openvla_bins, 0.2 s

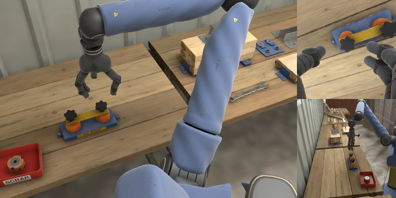R -184 -31 1227, 0 71 71, -100 0 0, 77, tips 0 -52 176, 15 47 178, -15 47 178. Base. Camera 1035, 0 -71 -71

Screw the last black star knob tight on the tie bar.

140 129 96 128 128 128 135 128 129 128 128 128 128 128 128 128 128 128 128
